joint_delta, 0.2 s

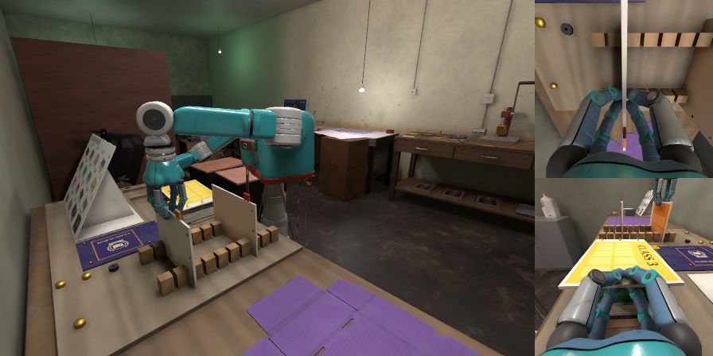R joints 61 13 -53 60 138 -59 47, 457 129 84, -31 95 -9, 70 16 -70, 3, tips 0 -7 123, 8 0 123, 0 9 123, -9 0 123. L joints 75 84 -65 71 -82 95 -110, 484 558 158, 1 0 -100, -41 -91 0, 9, tips 0 12 124, 11 0 124, 0 -10 124, -12 0 124. Torso joints 405. Base. Camera 452 1148 410, -32 -90 -30, -94 34 -1

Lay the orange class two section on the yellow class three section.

R499500501500501499499497t500524482i467500470m499465469r534500471 L500500500501500500501491t500484491i479500487m500522486r520500487 B500500500
